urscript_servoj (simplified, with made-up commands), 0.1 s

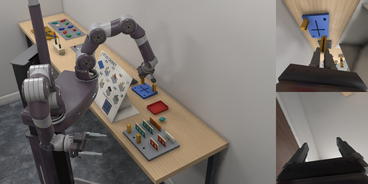R joints 62 22 44 126 -76 -89 -8, 370 -310 276, 97 24 -7, -24 97 5, 94. L joints 30 29 36 95 120 -47 -30, 285 482 145, -40 49 -77, -78 -62 1, 17. Torso joints 836. Base. Camera 864 -1217 1238, -28 78 -56, 95 32 -2
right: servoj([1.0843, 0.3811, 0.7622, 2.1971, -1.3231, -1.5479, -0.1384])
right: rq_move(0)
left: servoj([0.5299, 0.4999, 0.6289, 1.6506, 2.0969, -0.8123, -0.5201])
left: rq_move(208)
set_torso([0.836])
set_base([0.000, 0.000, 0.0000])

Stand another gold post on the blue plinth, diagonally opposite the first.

right: servoj([1.0843, 0.3806, 0.7624, 2.1979, -1.3220, -1.5478, -0.1388])
left: servoj([0.6778, 0.5160, 0.6172, 1.6371, 2.1015, -0.8200, -0.5265])
left: rq_move(255)
set_base([0.000, 0.000, -0.0001])
